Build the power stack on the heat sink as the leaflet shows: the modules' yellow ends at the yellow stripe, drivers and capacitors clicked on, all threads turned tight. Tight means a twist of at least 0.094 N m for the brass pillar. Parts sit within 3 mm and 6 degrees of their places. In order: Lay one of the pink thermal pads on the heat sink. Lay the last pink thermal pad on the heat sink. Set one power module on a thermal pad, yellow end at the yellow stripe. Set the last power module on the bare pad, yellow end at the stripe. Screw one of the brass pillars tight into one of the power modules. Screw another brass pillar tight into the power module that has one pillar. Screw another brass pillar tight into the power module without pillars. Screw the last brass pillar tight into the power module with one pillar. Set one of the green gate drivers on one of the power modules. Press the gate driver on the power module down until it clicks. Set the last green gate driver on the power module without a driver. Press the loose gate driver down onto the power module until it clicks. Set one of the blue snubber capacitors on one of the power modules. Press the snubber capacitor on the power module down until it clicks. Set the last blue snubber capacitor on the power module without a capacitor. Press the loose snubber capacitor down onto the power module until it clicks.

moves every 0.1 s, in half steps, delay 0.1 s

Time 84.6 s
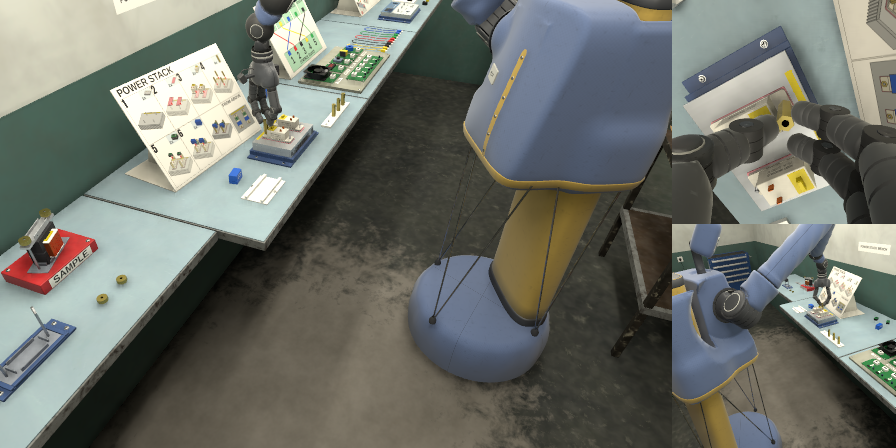C539 R448665577500600500437500578007t500485677i515515678m485513678e517524648

R502498498500512500500i500501500m500495500e488524514
R502498498500514500500t500508497i500496498m500497498
R502496498502516500500t500515494i500489496m500493496
R503496496502522500500t500520491i500485494m500490494
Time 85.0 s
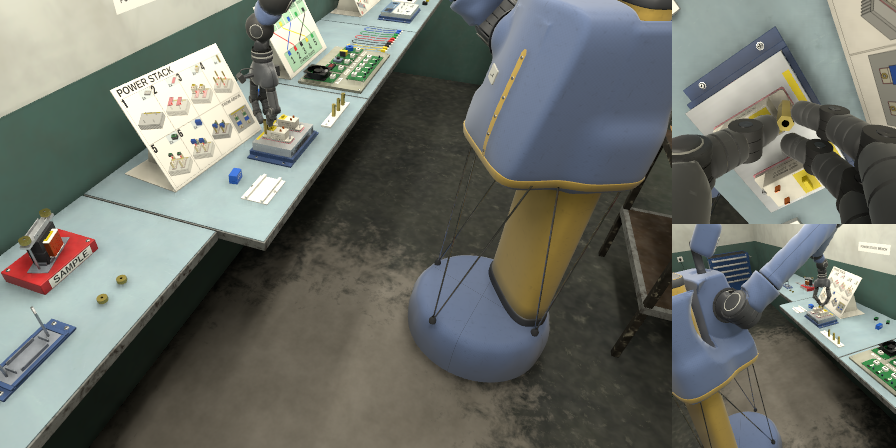C539 R448666577500600499444501583004t500485676i515515678m485507678e516528651

R501496496500534500500t500520491
R501496496500564502500i500485494
R501496496502590502500
R499496494502602500500
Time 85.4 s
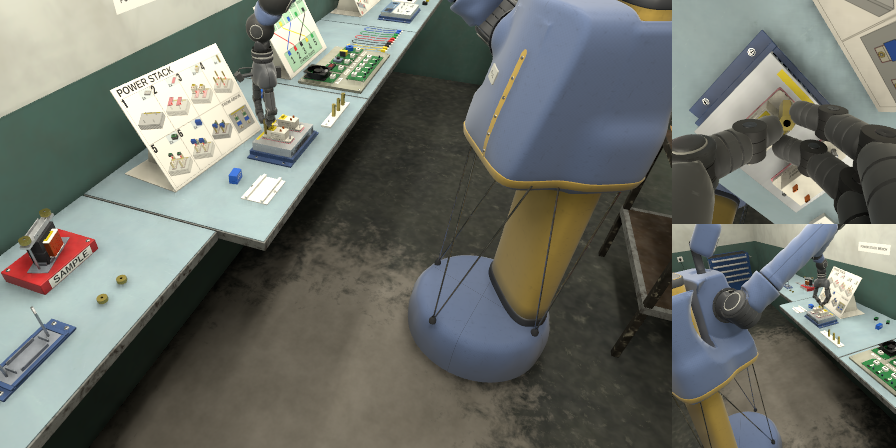C539 R448666577500600500469500595000t500488676i515514678m485501674e514531653

R499496494500606500500e481536515
R499496494500606500500
R499496496500606500500
R497496495500606500500
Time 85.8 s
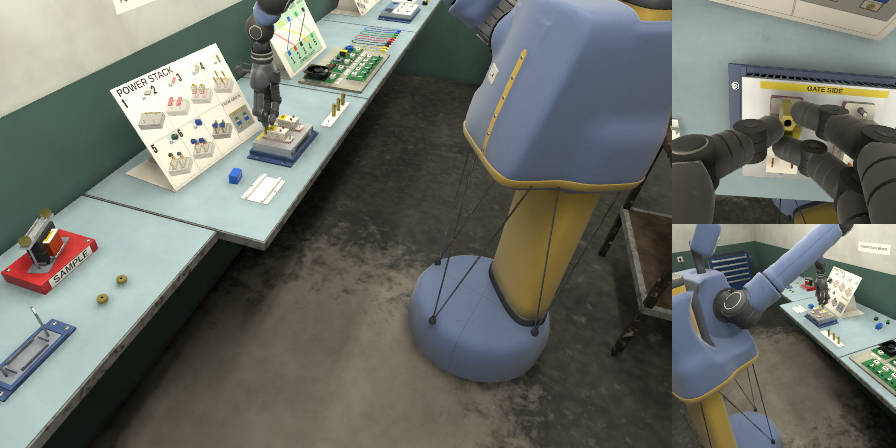C539 R448666575500600500541500591000t500489676i515514678m485501674e511537657

R496496497502604500500e483534507
R496496497502604500500
R496496497502602500500
R496496497500604500500e486536510
